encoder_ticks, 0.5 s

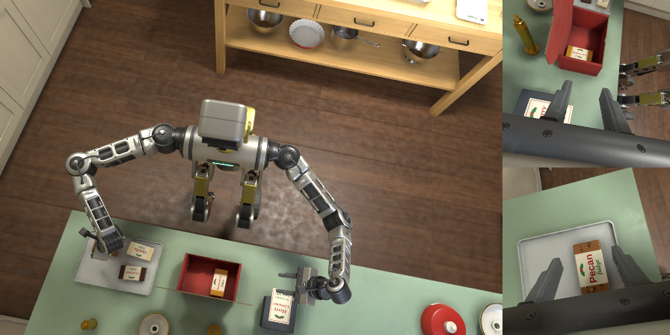R joints 88 64 -95 102 -117 104 129, 429 -428 78, -3 -53 -85, -100 4 1, 70. L joints 68 49 -33 77 -71 107 -59, 481 257 242, -3 -70 -71, -100 4 0, 40. Torso joints 344. Base. Camera 561 74 1428, -37 2 -93, -13 99 8
3047,2775,966,3213,722,3236,3518,70,2822,2603,1677,2929,1242,3266,1381,40,344,0,0,2048

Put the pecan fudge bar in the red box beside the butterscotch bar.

3020,2778,956,3197,701,3203,3515,67,2822,2603,1677,2929,1241,3267,1382,40,344,0,0,2048
